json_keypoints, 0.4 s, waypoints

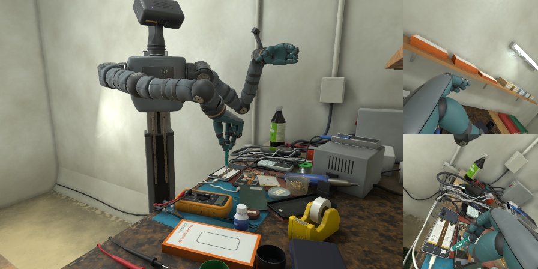R 396 196 124, -9 9 -99, -57 81 13, 1, tips 15 38 124, 24 56 126, 6 53 125, -10 43 56, -22 42 51. L 322 388 411, 79 -56 -24, -61 -76 -23, 96, tips 15 12 123, 21 -106 124, 4 -106 125, -13 -107 122, -28 -104 102. Camera 1174 -46 342, -96 20 -22, 20 98 -1
{"right": {"points": [407.2, 184.5, 242.8, 402.5, 187.4, 122.5, 390.5, 204.3, 125.2], "thumb": [14.5, 38.5, 123.8], "index": [24.0, 55.6, 125.7], "middle": [5.8, 53.0, 124.7], "ring": [-9.8, 43.0, 56.1], "little": [-21.9, 42.0, 50.7]}, "left": {"points": [226.9, 455.8, 440.6, 286.1, 344.1, 398.1, 357.1, 431.9, 424.5], "thumb": [15.0, 12.0, 123.1], "index": [21.1, -105.6, 124.2], "middle": [4.0, -106.2, 125.3], "ring": [-12.6, -106.9, 121.5], "little": [-28.1, -104.4, 102.2]}}

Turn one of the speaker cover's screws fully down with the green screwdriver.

{"right": {"points": [407.4, 184.5, 244.7, 402.5, 187.7, 124.5, 391.1, 203.9, 127.0], "thumb": [14.8, 48.0, 120.5], "index": [22.0, 48.1, 122.8], "middle": [5.8, 49.0, 122.7], "ring": [-9.9, 43.2, 56.0], "little": [-21.6, 42.0, 50.6]}, "left": {"points": [227.1, 455.5, 440.4, 286.3, 343.9, 398.1, 357.3, 431.7, 424.5]}}
